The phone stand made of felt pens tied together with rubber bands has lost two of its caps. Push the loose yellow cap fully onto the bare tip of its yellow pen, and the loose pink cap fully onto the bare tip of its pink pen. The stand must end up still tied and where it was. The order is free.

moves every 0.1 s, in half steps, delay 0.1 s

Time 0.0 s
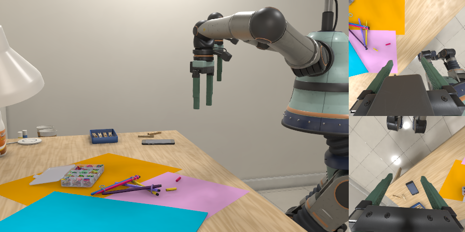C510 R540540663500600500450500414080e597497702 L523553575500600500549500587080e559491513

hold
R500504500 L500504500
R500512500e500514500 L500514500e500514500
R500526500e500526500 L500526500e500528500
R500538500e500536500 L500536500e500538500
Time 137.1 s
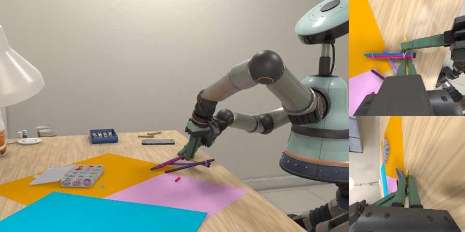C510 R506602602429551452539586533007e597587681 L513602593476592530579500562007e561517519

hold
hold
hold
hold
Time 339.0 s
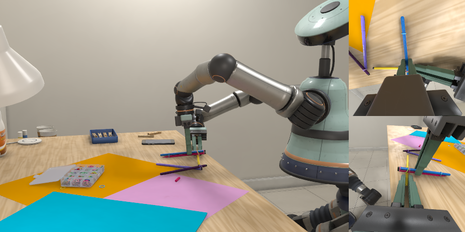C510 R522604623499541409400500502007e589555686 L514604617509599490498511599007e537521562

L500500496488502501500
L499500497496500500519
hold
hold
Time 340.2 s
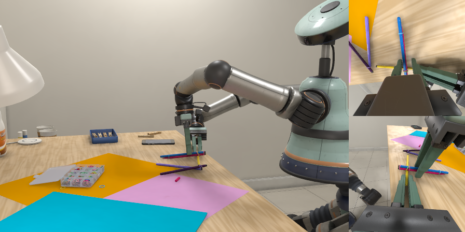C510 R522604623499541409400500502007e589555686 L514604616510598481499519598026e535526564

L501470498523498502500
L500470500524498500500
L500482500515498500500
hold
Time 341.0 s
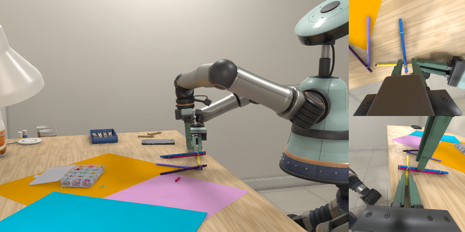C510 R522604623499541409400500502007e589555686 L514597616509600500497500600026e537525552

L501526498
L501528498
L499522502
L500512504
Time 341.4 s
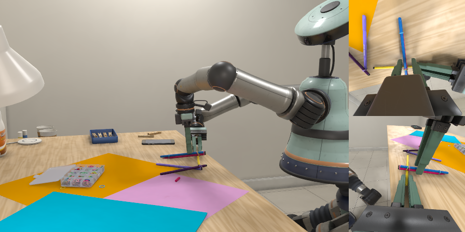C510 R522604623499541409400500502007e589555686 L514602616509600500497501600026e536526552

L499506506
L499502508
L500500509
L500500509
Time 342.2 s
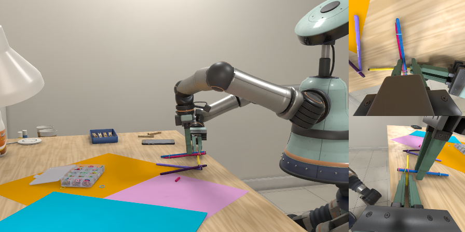C510 R522604623499541409400500502007e589555686 L514603620509600500497501600026e535526556

L499498502
L500488500
L501478498
L500472496
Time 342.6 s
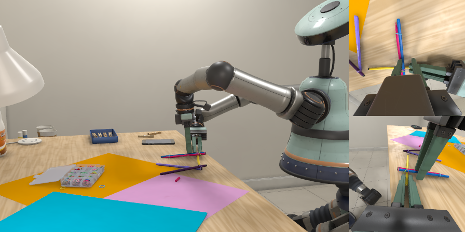C510 R522604623499541409400500502007e589555686 L514602620509600500497501600026e536526557

L501472494
L500482496
hold
hold
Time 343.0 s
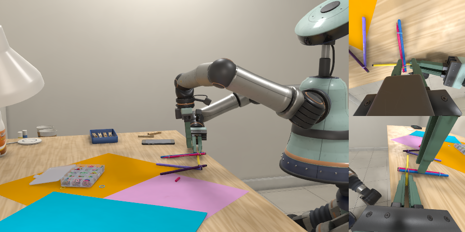C510 R522604623499541409400500502007e589555686 L514597619509600500497500600026e537524555

hold
hold
hold
hold
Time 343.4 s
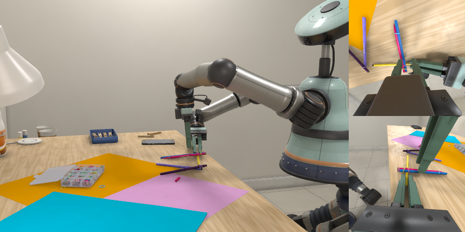C510 R522604623499541409400500502007e589555686 L514597619509600500497501600026e537524555

hold
hold
hold
hold
hold
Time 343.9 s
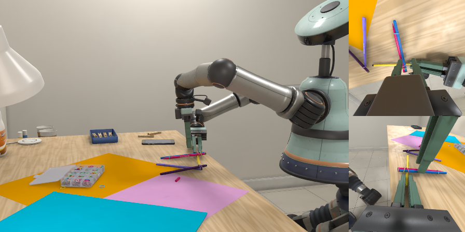C510 R522604623499541409400500502007e589555686 L514597619509600500497501600026e537524555

hold
hold
hold
hold
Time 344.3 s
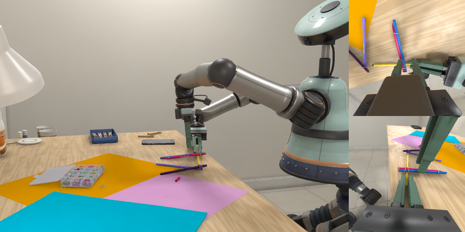C510 R522604623499541409400500502007e589555686 L514597619509600500497501600026e537524555

hold
hold
hold
hold
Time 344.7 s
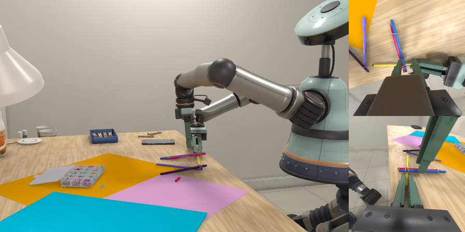C510 R522604623499541409400500502007e589555686 L514597619509600500497501600026e537524555

hold
hold
hold
hold
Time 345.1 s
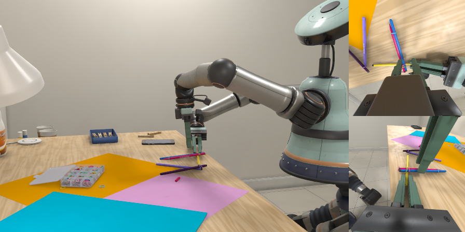C510 R522604623499541409400500502007e589555686 L514597619509600500497501600026e537524555

hold
hold
hold
hold
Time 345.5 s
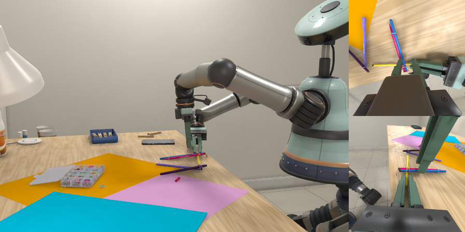C510 R522604623499541409400500502007e589555686 L514597619509600500497501600026e537524555

hold
hold
hold
hold
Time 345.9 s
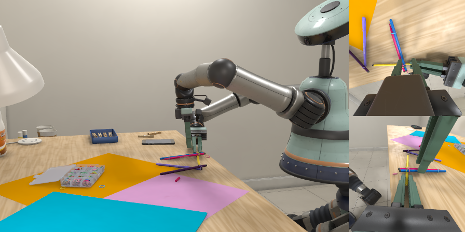C510 R522604623499541409400500502007e589555686 L514597619509600500497501600026e537524555

hold
hold
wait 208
R500502500 L499492497501492503500
R500506500 L498484490500480504500
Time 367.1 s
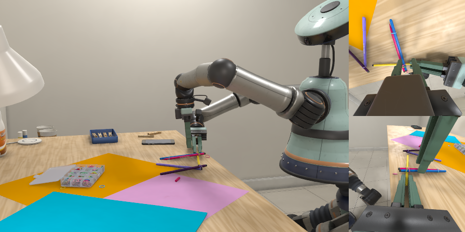C510 R522604623499541409400500502007e589555686 L514597619509600500497501600026e537524555

L496480474499472508500
R500502500500500500510 L493480456498468510500e516494454
R500502500500500500508 L491480437498464510500
L486482424498464510500
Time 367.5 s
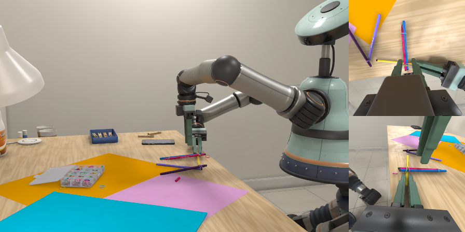C510 R522605623499540409400500501010e589556686 L513593614503600500478500598026e539522549

L483486414496466509500
R500500500 L486490408494466508500
R499494502 L487496407494468508500
R500486504 L485498406495470507500
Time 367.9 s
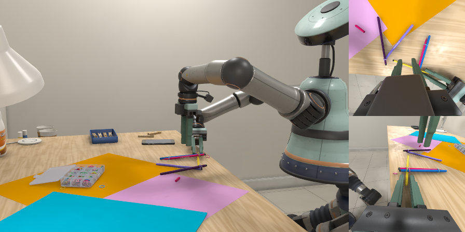C510 R522605623499540408400500501015e589556686 L510590596496600498453500588026e545523534

R500480509 L485500406495470507500e527538440
R500482511500500500484 L484504408492468508500e526542446
R509490504 L484508408492468508500
R519498495 L484510408493468506500
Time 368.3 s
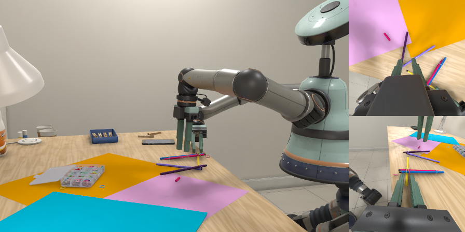C510 R522601625499541409400500502012e590553687 L506590575492599493433500575026e552531520

R528500491500498500500 L486514413490466507500
R534502487497498501500 L486520422490464507500
R535502485497498501500 L487524435490464507500
R532504481496496500500 L489528449489464504500
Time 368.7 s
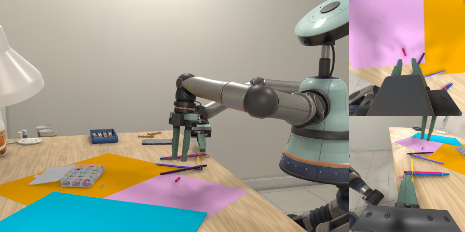C510 R528601623499540408400500501000e591548693 L504593556490598485417500555026e557540512

R522506475 L496526470490470502500
R513510471496498498500 L499520488492480503500
R506508472496498500500 L499510497497490503500
R503506479
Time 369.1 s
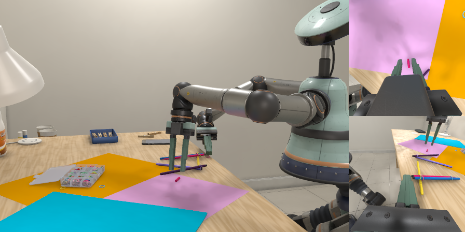C510 R533603618501537407400500499000e592547694 L502599549492597477407500536026e557542511

R500504489 L500500500
hold
hold
hold
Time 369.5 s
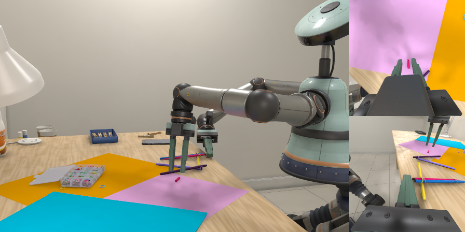C510 R533604615501536407400500499000e591549692 L502599549491597477406500535026e557542511

hold
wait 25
L501522503
L501542503500498500500
L501536503
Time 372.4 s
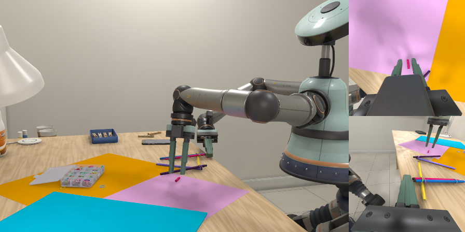C510 R533604615501536407400500499000e591549692 L502602549491597477406500534026e557542511

L499518502
L500512500
L500512500
hold
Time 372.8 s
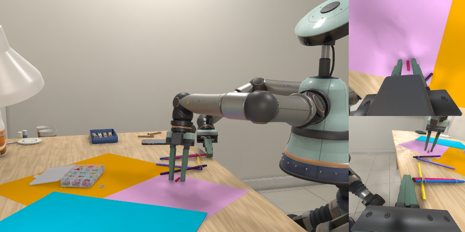C510 R533604615501536407400500499000e591549692 L502607549492597476406500534026e557543512

L500504500500500500497
hold
hold
hold
hold
hold
hold
R500500500
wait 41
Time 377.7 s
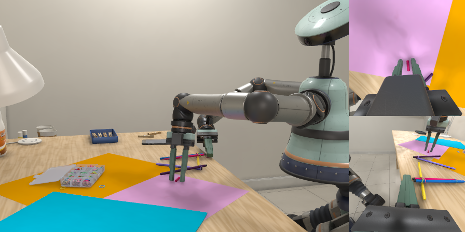C510 R533604615501536407400500499000e591549692 L502607549491597476406500534023e557543512

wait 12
L499500502
L499498502
L499498502
L500498500500500500477
L500498500
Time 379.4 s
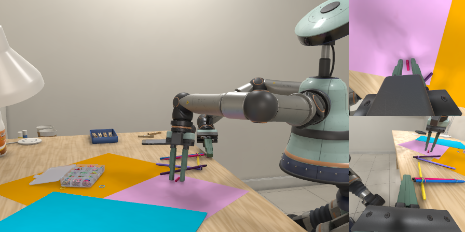C510 R533604615501536407400500499000e591549692 L502607549491597476406500534023e556542512

hold
hold
hold
hold
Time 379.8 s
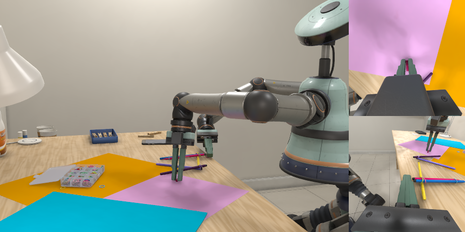C510 R533604615501536407400500499000e591549692 L502606549492597476406500534008e556542512

L500498500
L504482506500504500500
L508464512500508500500
L507456525500518500500
L499456537500528500500e489478515
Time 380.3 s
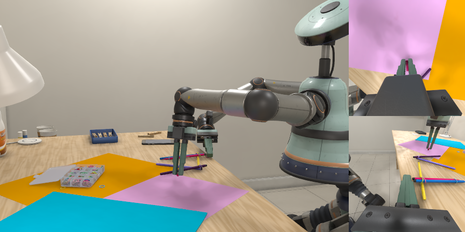C510 R533604615501536407400500499000e591549692 L503601551490597477408500538008e557541512

L491462551500534500500
L485470559501534498500
L477476566501534498500
L472480573500534500500
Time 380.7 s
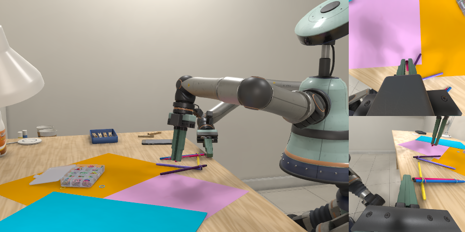C510 R533604615501536407400500499000e591549692 L501593563486597480420500560008e553534517

L469488576500534500500
L466494577502532501500
L464500576502532501500
L463504578502532501500
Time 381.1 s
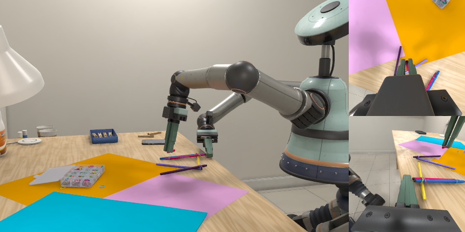C510 R533604615501536407400500499000e591549692 L494591579481597484437501578008e547525530

L462510575502532501500
L462516571502532501500
L463522569502534501500e472514553
L464528561500534500500
